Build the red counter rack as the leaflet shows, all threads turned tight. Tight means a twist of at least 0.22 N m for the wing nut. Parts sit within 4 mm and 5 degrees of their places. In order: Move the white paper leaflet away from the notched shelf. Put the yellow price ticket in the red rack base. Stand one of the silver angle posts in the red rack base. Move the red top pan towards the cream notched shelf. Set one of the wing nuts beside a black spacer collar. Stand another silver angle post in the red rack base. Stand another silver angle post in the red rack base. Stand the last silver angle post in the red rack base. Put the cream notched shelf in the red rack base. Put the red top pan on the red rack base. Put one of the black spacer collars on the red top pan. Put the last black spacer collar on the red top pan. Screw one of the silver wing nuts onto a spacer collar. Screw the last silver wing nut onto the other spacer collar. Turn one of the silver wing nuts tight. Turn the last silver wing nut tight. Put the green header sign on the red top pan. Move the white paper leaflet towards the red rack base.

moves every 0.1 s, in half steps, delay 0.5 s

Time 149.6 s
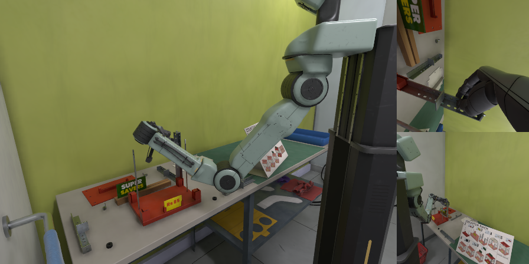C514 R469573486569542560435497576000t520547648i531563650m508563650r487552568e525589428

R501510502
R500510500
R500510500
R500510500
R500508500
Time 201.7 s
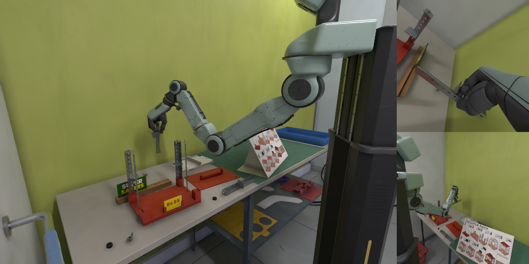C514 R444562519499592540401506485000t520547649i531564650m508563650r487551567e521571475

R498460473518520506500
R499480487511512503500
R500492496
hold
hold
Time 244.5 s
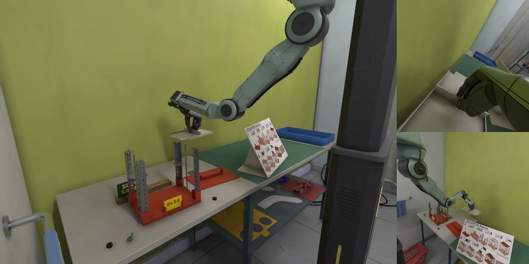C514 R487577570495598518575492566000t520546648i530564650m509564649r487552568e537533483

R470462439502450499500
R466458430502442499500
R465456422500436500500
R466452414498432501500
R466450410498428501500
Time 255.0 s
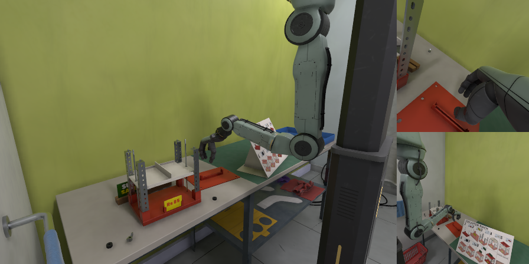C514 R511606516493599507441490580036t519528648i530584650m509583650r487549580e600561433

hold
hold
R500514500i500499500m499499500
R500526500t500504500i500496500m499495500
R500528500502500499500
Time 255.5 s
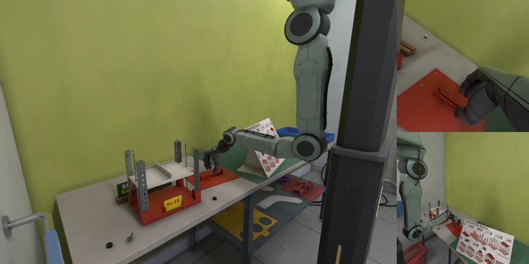C514 R515620517495600507446492584036t519528648i530584650m509583650r487549580e601561432

R500526500i500496500m500495500
R500520500t500503500i500496500m500495500
R501512502i500496500m500495500
Rt500503500i500495500m500495500
Rt500503500i500495500m500495500
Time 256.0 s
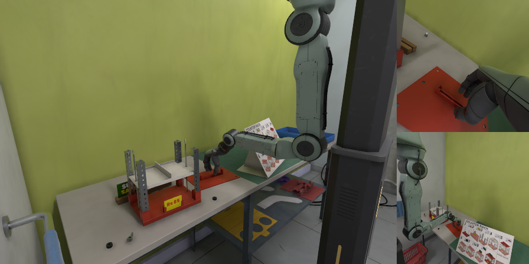C514 R515624516495600507446492584034t519529648i530582650m508582650r487549580e601561432

Rt500504500i500495500m500495500
Ri500495500m500495500
Rt500504500i500495500m500495500
Rt500504500i500495500m501500500
Rt500504501i500495500m500501500
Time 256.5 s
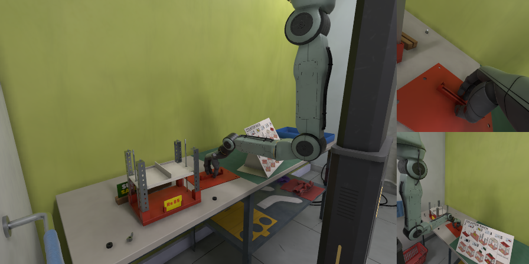C514 R515628517495600508446491584022t519533648i530576650m508574650r487549580e601561432

Rt500504500i500500499
Rt500505498i499496498m500495498r500500499
Rt501512496i499493497m500492497r500500496
Rt501516495i498489497m499490496
Rr500500496
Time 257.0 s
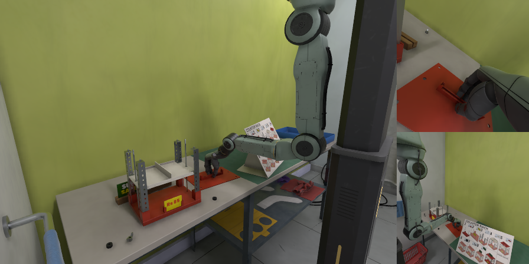C514 R515628517495600508446491584011t520538648i531569650m508568650r487549580e601561432

Rt502517495r500500497
Rr500500497
Rr500500497
R501498497r500501497
R502478499
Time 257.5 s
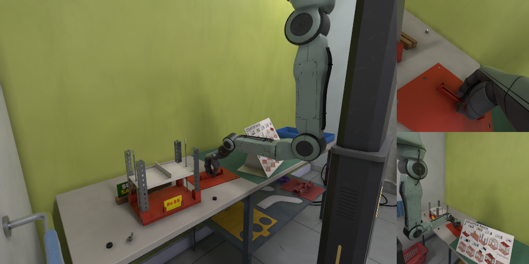C514 R515628517496600508446491584008t520540648i531567650m508567650r487549577e601561432

R496450502r500501497
R488416508500502500500
R482392513r500501497
R479378512499502498500
R479372507
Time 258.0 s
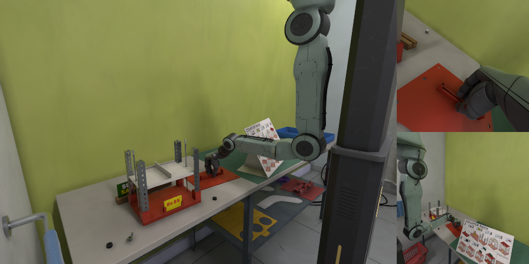C514 R515628517496600508446491584008t520540648i530567650m508567650r487549572e601561432

R477370504500502500500
R478372499
R475374494
R472376486498500501500
R463388477
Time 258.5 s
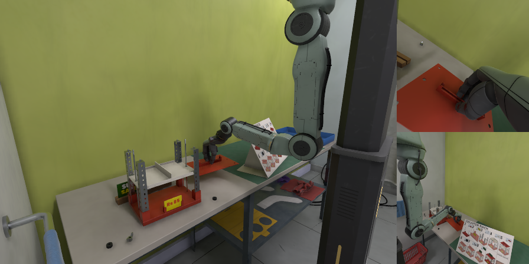C514 R512605519496600508447492584008t519540648i530567650m508567650r487551568e598562435

R456400465
R444414448
R432428432500498500500
R427446415500494500500
R424462405499494498500
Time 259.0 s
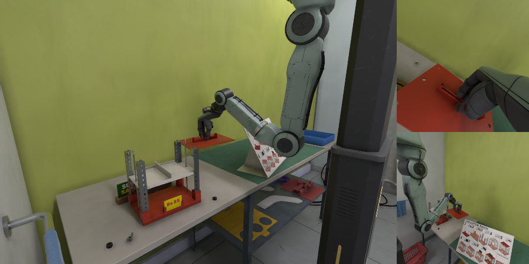C514 R505570518496600508448491585008t519540648i530567650m508567650r487551568e585561445

R426476399497494499500
R427482397498492501500
R431490395500492500500
R435496393498494501500
R440502395498494501500
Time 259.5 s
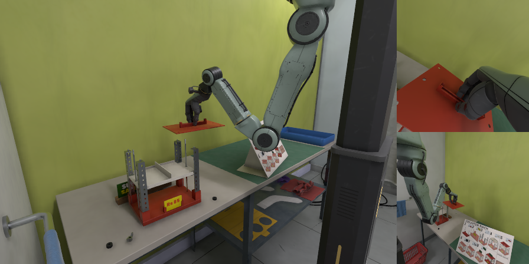C514 R489549502495600508447491584008t520540648i530567650m508567650r487551568e566558451

R445506402
R458518420
R469530441498498501500
R485532472
R499528492
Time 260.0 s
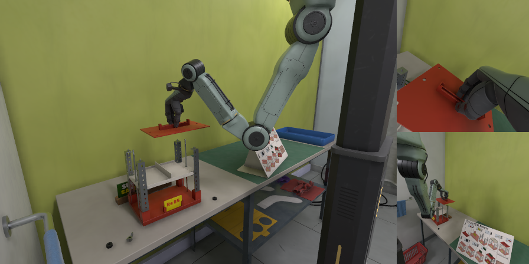C514 R470546473496600508442491581008t520540648i530567650m508567650r487551568e552554442

R503516501
R503506503
hold
hold
hold
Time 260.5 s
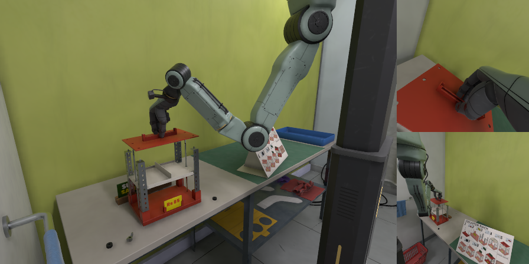C514 R459552453496600508440491580008t520540648i530567650m508567650r487551568e549552435

hold
hold
R500498500
R501502502499500503500
R502506504498500505500
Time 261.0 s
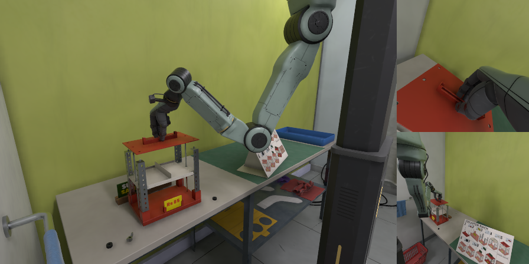C514 R459555454496600507440492580008t520540648i530567650m508567650r487551568e551553435

R502508504t501517494m500493497r500501500
R501508502
R500508500
R499508498
R502508499
R502506499
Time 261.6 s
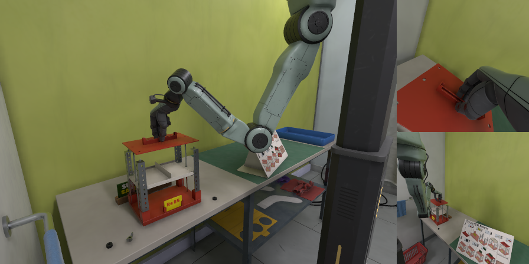C514 R459556454494600506440491580008t520540648i530567650m508567650r487551568e553554436

R502508499
R500508500
R500508500
R501508502
R503508501
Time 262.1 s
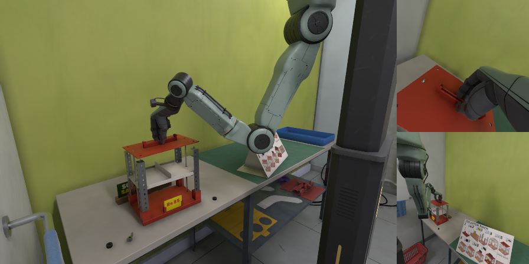C514 R459559454493600506440491580008t519540648i530567650m508567650r487552568e554554436

R502508499
R500508500
R500506500
R500502500
hold
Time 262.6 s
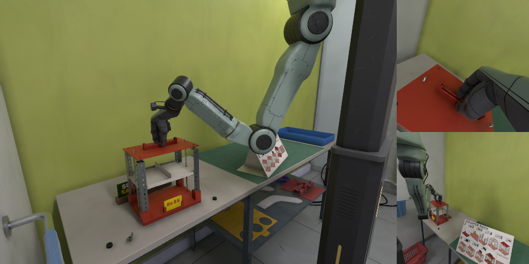C514 R459562454493600506440491580008t519540648i530567650m508567650r487552568e556555436

hold
R500502500t501509497i499495498m500496498
R500504500t499500500i500499500m500499500
R502502499t500499500i500501500m500501500
R502500499
R500500500t500500499i500501500m500501500
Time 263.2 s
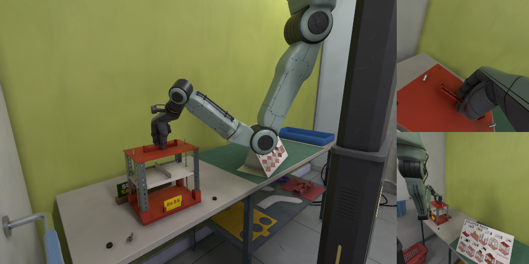C514 R459564454493600506440491580008t519539648i530567650m508567650r487552568e557555436

R500496500t500499500i500502500m500502500
R500482500t500495500i500506500m500506500r500500501
R503468501t500492500i500511499m500511499r500498505
R513458501500502504500t500490501i500513500m500513500r500497508
R524456500499506507500i500510500m500510500r500497508
R530466500499508507500r500499506
R529478500499508507500t501500500r500500504
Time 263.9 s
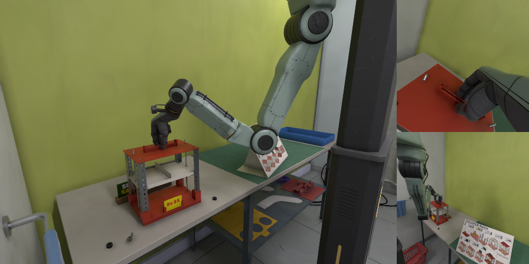C514 R459564454493600506440491580012t519537648i531569650m508569650r487552568e557555436

R515488500t501502500
hold
Rr500500501
hold
hold
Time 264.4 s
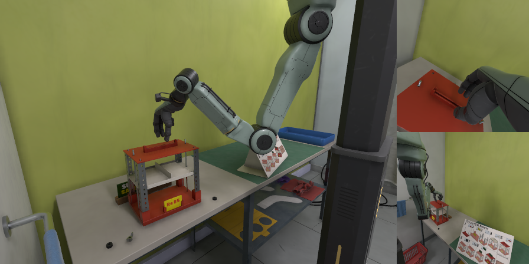C514 R463554454489599506444489582037t519527649i531583650m508583650r487548577e556555436

Rt500496501i500506502m499496497
Rt500483502i497520503m498480484
Rt500469501i494529501m498472464
Rt500466498i491529498m500477454
Rt500475496i493522495m501490460
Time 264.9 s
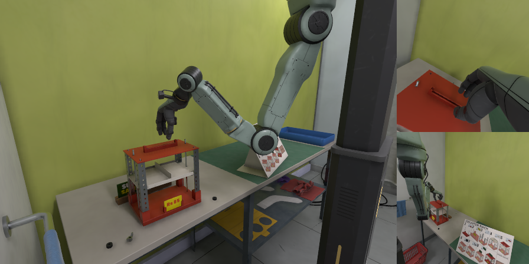C514 R465552454487599506445488583036t520529649i531584650m508584650r487549580e557556435

Rt500487497i495512497m501496481
Rm501497492
Rm500499495
hold
hold
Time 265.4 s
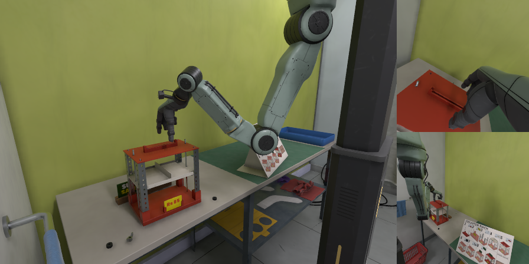C514 R465552454487599506445488583065t520500651i525613652m506555614r487549580e557555435

hold
hold
hold
hold
hold
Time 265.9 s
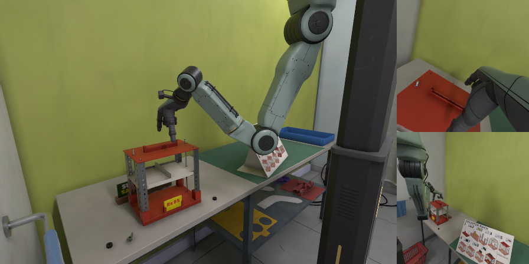C514 R465552454487599506445488583082t519487647i520625648m507552590r487549580e557555435

hold
R527506501497510508500t500507501i499492501
R558512502496520515500t500511501i499489501
R587520503495528518500t500512501i500487501
R606526503492534521500t500511500i500489500
R616538505490538522500t500511500i500490500
R617552507489540516500t500510499i500490496
R598572509491538504500t500510495i500490491
R572592509492536493500t500511488i501490486
R546610510493532484500t501511483i502491485
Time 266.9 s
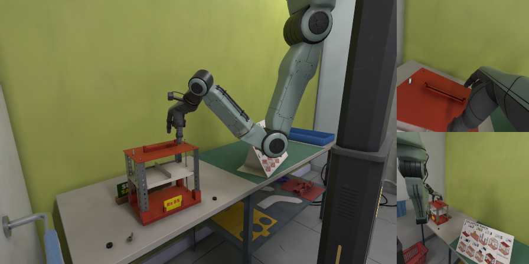C514 R476555454479598505458486590066t520497649i519613650m507552590r487549580e570559436

R529620511492526477500t501506488i502491490
R523624512491522475500t502506491i502491495
R525624513491518475500t501507496i500497499
R530620513492516477500t501510498i501497500
R530614513492514482500t500502501i500499500
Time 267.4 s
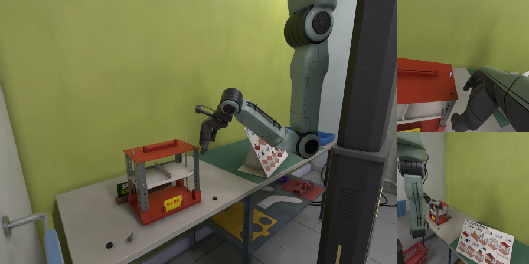C514 R504571456470595507494491599040t520515644i520595641m507552590r487549580e600562441

R522598510494508487500t500498502i501496499m501500499r500500499
R515582509496506491500t500499499i500498500m501500500r500499500
R507558506t500504498i500498500r500499500
R501538502i500497499m500500499r500500499
R499520498t500501500i500499500m499500500r500501500
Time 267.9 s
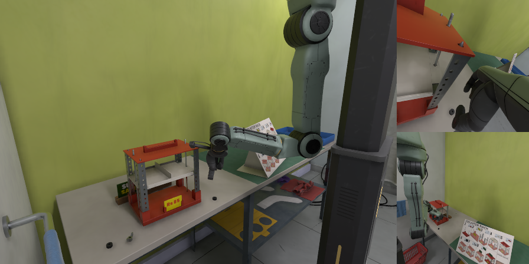C514 R513606460493600503514498599022t522527629i522585631m507552590r487549580e601562441

R499508498t500499500
Rt500503499i500497499m500500499r500500499
Rt500501500i500501500m500500501r500500501
Rt500501500
Rr500500501
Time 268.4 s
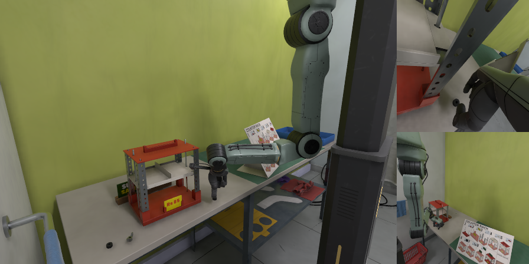C514 R516626461500600500519500598017t522530629i523581630m508552589r487548579e600562440

R501502502
R501510502
R502522504499498498500
R502528504
R501526502
R500520500
R502512499
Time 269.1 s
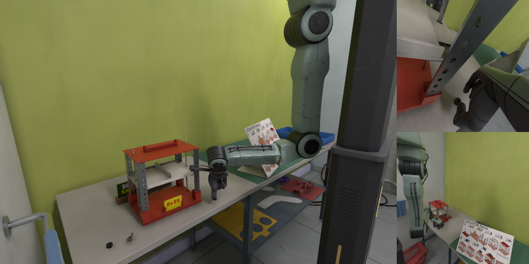C514 R516628461500600500519500598016t522532628i523581630m508552590r487549580e600562440

hold
R500502500
Ri500500501
hold
Rt500501500i500499501
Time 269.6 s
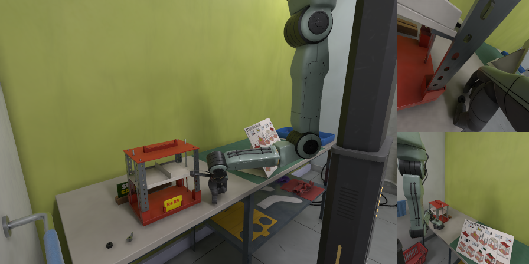C514 R517634462501600500518500598016t522532628i523581630m508552590r487549580e599562440

Rt500505500i500496501
R499504498499500503500
Ri500495500
Ri500495500
R499504498499500498500t500501500
Rt500501500i500496501
Rt500502500i500496501
Rt500503500
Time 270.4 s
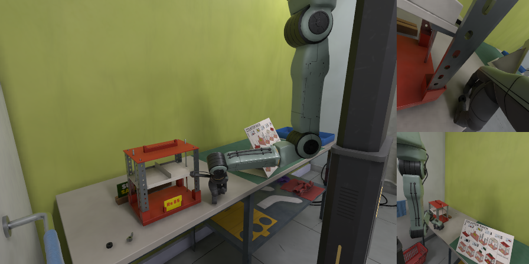C514 R516634462499600500518500598011t522535629i523579630m508552590r487549580e600562440

Rt500499500i500500501
Rt500501499i500499499m500500498r500500499
R502502499t501503498i501497498m500500496r500500496
R500478500t501505498i501495498
R499448503500498500500m500500496r500500496
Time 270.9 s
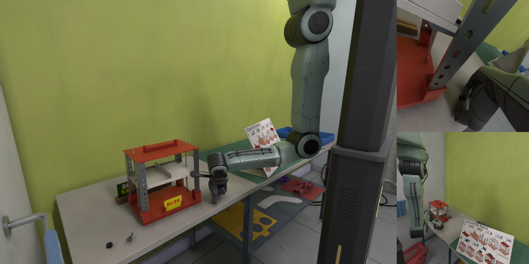C514 R516635462499600500518500598007t522537629i524574630m508552590r487549580e599562440

R495416502503492501500t501505498m500500496r500500497
R487392501503486501500i501496499r500500497
R482380504503480501500m500500496r500500497
R479374507503476503500i501495499m500500496r500501497
R480372513504472505500i500495498r500501497
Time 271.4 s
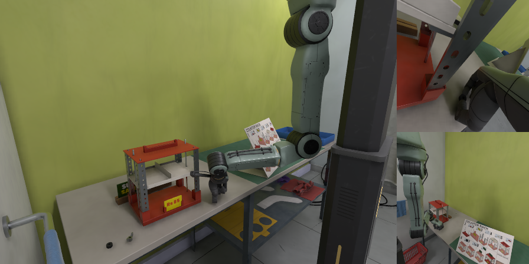C514 R516633462500600500518500598005t522538628i524572629m508552586r487549577e600562440

R478374519503466507500t501505499m501500496r500501497
R473374523505456511500
R468376525506448513500t501506498i501495498m500501498r500501498
R460392522507440510500
R452408519508436507500m500502499r500502498
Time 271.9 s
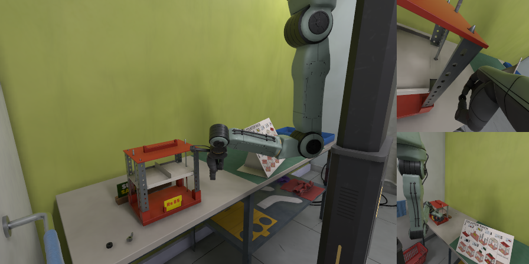C514 R513603463497600502503498600004t522539628i525572630m508552580r487549572e602561441

R445428514508434503500
R441446511507434497500
R442462508505436491500
R444474507503436488500
R450492507502440486500
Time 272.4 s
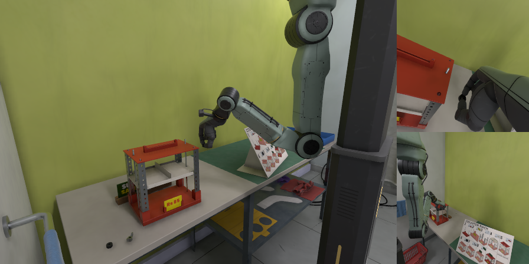C514 R504570469488599502460493591004t522539628i524571630m508553577r487551568e600562439

R459510507501448487500
R476524504500466491500
R490530502499486498500
R499526498
R502514499500500500500
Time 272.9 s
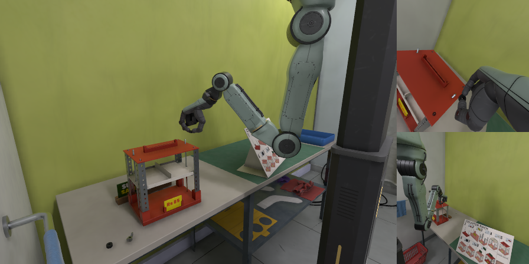C514 R489556471493600500414494550005t522539628i524571630m508554576r487552567e580561443

hold
hold
hold
hold
R502500499
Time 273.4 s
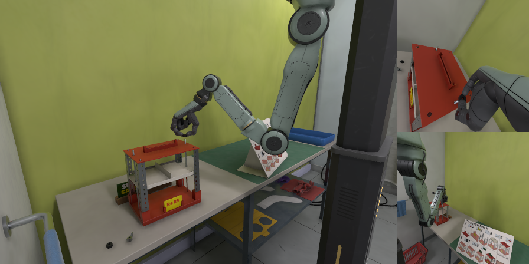C514 R483562472500600499403500525005t522539628i524571630m508554576r487552567e575560446

hold
hold
R499504498502500499500
R501508497
R501510497503500501500
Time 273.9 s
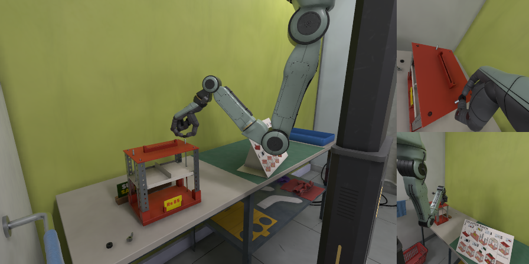C514 R483562472500600500403500525005t522539628i524571630m508554576r487552567e575560446

R500510500
R500510500500500500500
R500510500
R500512500
R500512500
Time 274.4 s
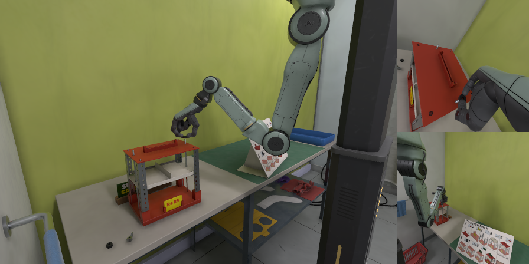C514 R483563472500600501403500525005t522539628i524571630m508554576r487552567e576560446

R500510500
R500510500
R500510500
R500510500
R500510500
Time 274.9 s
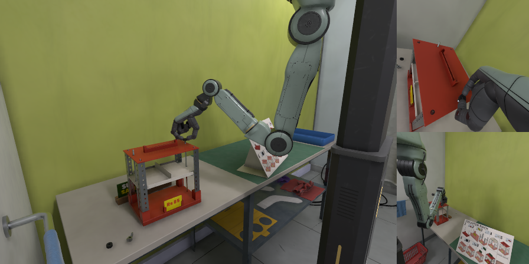C514 R483566472500600501403500525005t522539628i524571630m508554576r487552567e578561445

R500508500
R500506500
hold
hold
R500500500
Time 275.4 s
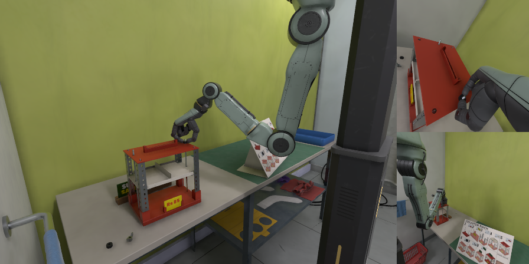C514 R483569472500600501403500525005t522539628i524571630m508554576r487552567e580561444

hold
hold
hold
Rt500503499i500496498
Rt500501500i500499500
Rt500499500i500501500
